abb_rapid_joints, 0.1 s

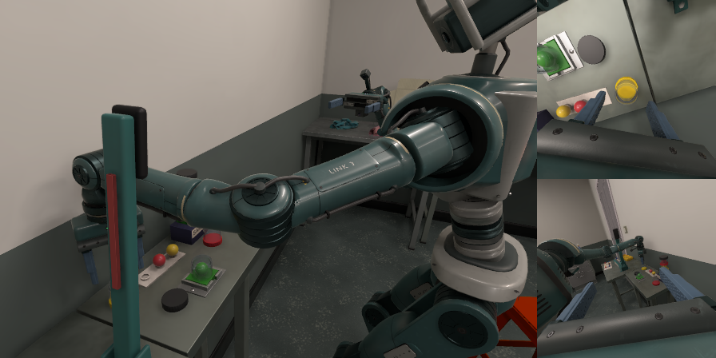R joints 24 20 7 130 -74 85 -25, 346 -98 1163, 5 100 -7, 100 -5 -1, 110. L joints 57 59 -42 52 -115 95 149, 488 580 902, 0 0 -100, 28 96 0, 71. Torso joints 402. Base. Camera -34 788 1301, 56 -74 -38, -79 -62 4
T_ROB_R: MoveAbsJ [23.8,20.0,7.1,129.6,-74.4,85.0,-25.3], vmax, fine, tool0;
T_ROB_R: g_MoveTo 110.0;
T_ROB_L: MoveAbsJ [56.9,58.6,-41.6,52.1,-115.0,94.6,149.3], vmax, fine, tool0;
T_ROB_L: g_MoveTo 70.8;
Set_torso [402.1];
Set_base [0.0,0.0,0.0];

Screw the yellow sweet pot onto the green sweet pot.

T_ROB_L: MoveAbsJ [56.3,58.3,-41.7,51.7,-115.0,93.7,149.1], vmax, fine, tool0;
